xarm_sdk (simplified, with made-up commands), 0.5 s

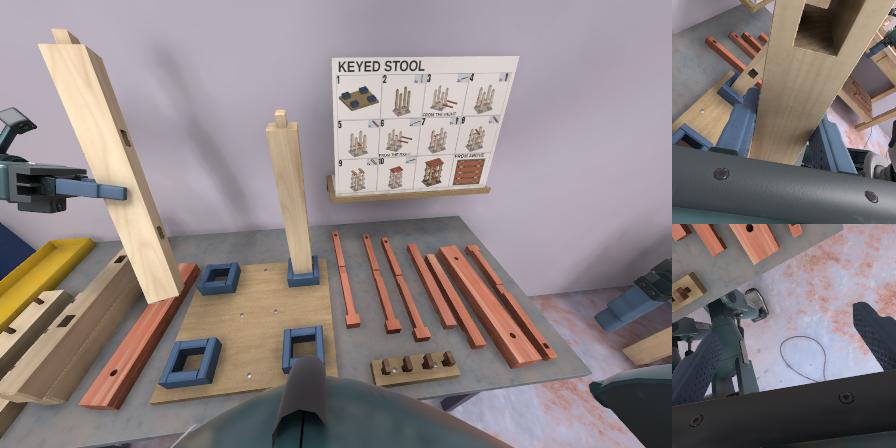R 200 -430 255, -1 0 -100, -24 -97 0, 110. L 465 306 334, 12 -94 -33, -86 -26 44, 39. Base. Head -6 41. Camera 114 -9 535, 76 -8 -65, -11 -99 0
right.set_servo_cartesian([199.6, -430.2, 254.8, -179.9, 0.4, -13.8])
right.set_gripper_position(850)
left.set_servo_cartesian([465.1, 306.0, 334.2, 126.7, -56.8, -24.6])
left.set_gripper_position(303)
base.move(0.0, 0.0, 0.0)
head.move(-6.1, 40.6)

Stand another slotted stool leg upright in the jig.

right.set_servo_cartesian([199.3, -430.5, 254.6, -179.9, 0.3, -13.8])
left.set_servo_cartesian([500.0, 265.5, 278.5, 170.0, -69.6, -78.8])
left.set_gripper_position(226)
base.move(0.0, 0.1, 0.0)
